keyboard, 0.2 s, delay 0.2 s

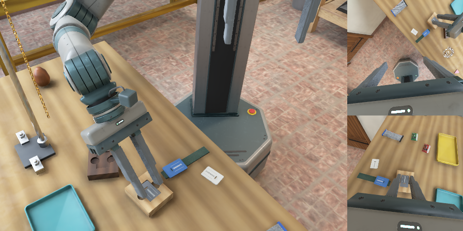R -52 573 363, 42 81 -42, -72 1 -69, 32. L 173 326 538, 0 100 0, -100 0 -2, 128. Camera 616, 0 71 70, 100 0 0

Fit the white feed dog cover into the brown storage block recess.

R> d11 r10 w4 i1 q1
